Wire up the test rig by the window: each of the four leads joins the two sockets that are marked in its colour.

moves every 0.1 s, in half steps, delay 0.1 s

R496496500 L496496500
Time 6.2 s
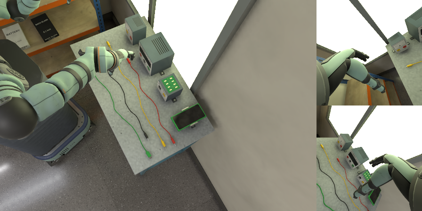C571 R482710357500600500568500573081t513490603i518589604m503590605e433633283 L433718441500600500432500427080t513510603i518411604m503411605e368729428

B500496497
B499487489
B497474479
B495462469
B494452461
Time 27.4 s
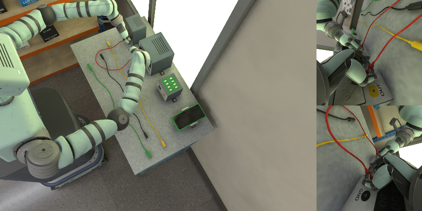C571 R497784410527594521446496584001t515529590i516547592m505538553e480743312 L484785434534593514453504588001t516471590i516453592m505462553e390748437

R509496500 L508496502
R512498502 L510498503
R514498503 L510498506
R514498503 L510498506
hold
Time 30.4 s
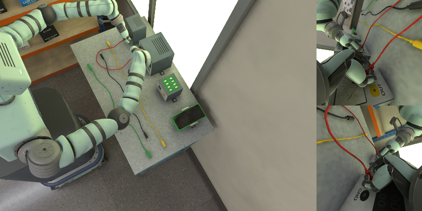C571 R498784410527594521447496584005t514526591i515549592m505539552e480742313 L485784434534593514453504588005t514474591i516451592m506462553e390747438

R484452484t500496500i499506499m500499504 L484454491t500504500i499494500m500501504
R474446472t500498500m500499505 L469450490t500501500i499495500m500500505
R473448453500504500500m500498506 L456450489500494500500m500500505
R479454431500512500500t500501500m500499506 L449454488502484501500m500500505
R495470415500522500500 L454470488502476501500
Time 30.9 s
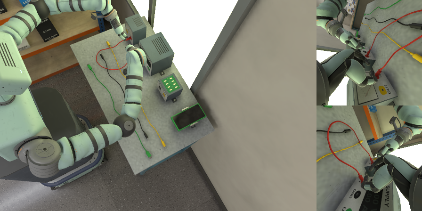C571 R493772403528594521449496586010t514524590i515555591m505537558e486740305 L477772432534593516450503586009t514476590i515446592m506462558e383743442

R516490410498530499500m500500503 L466486490500470500500m500501504
R531502412498534499500m500500502 L478498495502466501500
R535506412498536499500 L486504497502466501500
R536508410499536497500 L489504496503466499500
R536508410497536496500 L487504495503466499500
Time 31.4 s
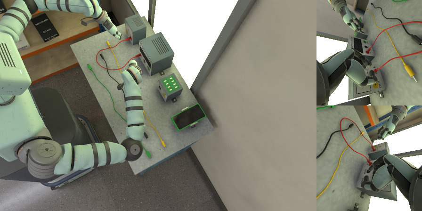C571 R499771379534593511476497597009t514524590i514555591m505536562e493741282 L470771431527592527426502568009t514476590i515445592m506463562e371739445

R533506411497536496500 L486504497503466499500
R533504411499536497500 L486504497503466499500
R534506414498536499500 L486506497501466498500
R534506414497538498500 L488506498501466498500
R534506414497536496500 L489504496503466499500
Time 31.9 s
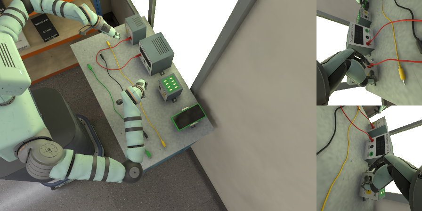C571 R509773355538592497510498599009t514524590i514555591m505536562e494742262 L466773431518591536408502540009t514476590i515445592m506463562e368739445

R535506412499536497500 L486504497503466499500
R535506412499536497500 L486504497503464499500
R534504414497536496500 L488506498502464501500
R536506415497536496500 L488504498502466501500
R536506415497536496500 L487504499503466499500
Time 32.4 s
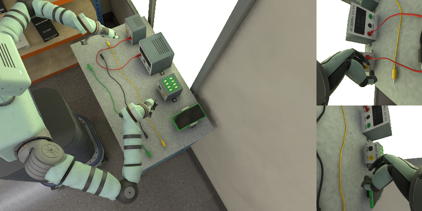C571 R519775330537591484543498590009t514524590i514555591m505536562e491740244 L463775431505591542400501508009t514476590i515445592m506463562e370743444

R534506414497536496500 L488504498503466499500
R534506414499536497500 L488504498503466499500
R534506414499536497500 L488508498503466499500
R533506415497536496500 L488510500503464499500
R528512429497536496500 L491516500503466499500
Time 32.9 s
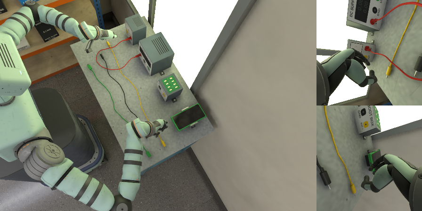C571 R529778306532590471571498570009t514524590i514555591m505536562e485736230 L459778431492590543403502476009t514476590i515445592m506463562e374748441

R520526452499534497500 L492524498503468499500
R512530475499528497500 L494528499502474501500
R503528490498520499500 L497526501502480501500
R498518499498512499500 L498516499502488501500
L498506499500496500500
